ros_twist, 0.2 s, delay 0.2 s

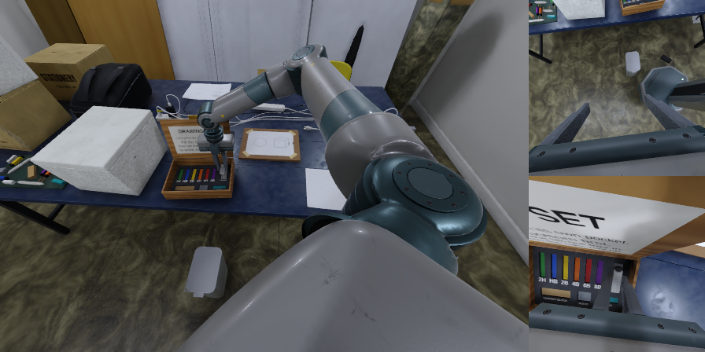R 631 -314 805, 0 0 -100, -68 -73 0, 20. L 372 415 1113, 21 -22 -95, -71 -70 0, 128. Base. Head -45 52. Camera 107 -52 1447, 44 -44 -79, -70 -71 0

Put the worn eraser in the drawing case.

right_twist: {linear: {x: -0.001, y: -0.001, z: -0.041}, angular: {x: 0.03, y: -0.01, z: 0.00}}
right_gripper: {position: 0.014}
left_twist: {linear: {x: -0.002, y: -0.001, z: 0.001}, angular: {x: 0.00, y: 0.00, z: 0.00}}
left_gripper: {position: 0.128}
cmd_vel: {linear: {x: 0.000, y: 0.000}, angular: {z: 0.00}}
head: {pan: 0.00, tilt: 0.00}
